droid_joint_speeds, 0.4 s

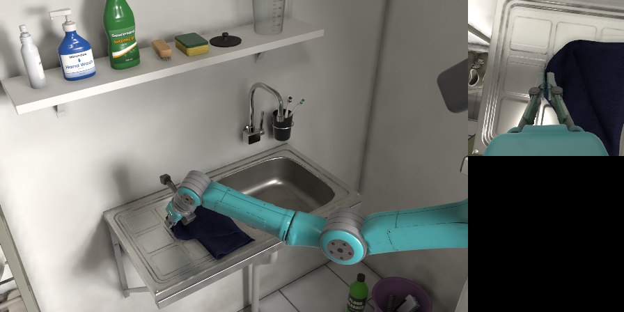R joints -33 56 43 -13 -67 24, 1093 456 875, 55 11 -83, 19 -98 -1, 3. Camera 87 851 1790, 71 -44 -54, -54 -84 -2

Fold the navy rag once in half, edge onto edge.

[0.16, -0.17, 0.52, 0.25, -0.29, -0.30, 0.94]
